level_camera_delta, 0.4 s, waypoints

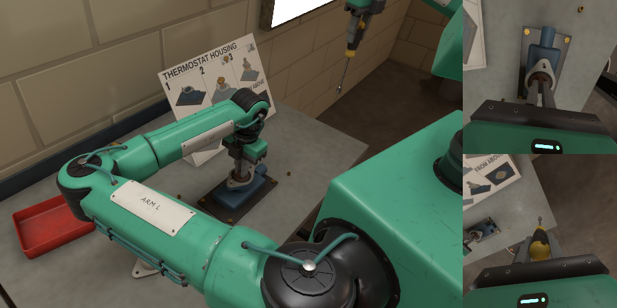R 376 376 930, 0 100 0, 83 0 56, 33. L 67 646 643, 0 100 1, 76 0 -65, 9. Base. Camera 738, 4 67 74, 100 -6 0

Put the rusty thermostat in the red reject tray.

R500500500500500500490 L493432498500500500491 B500500500
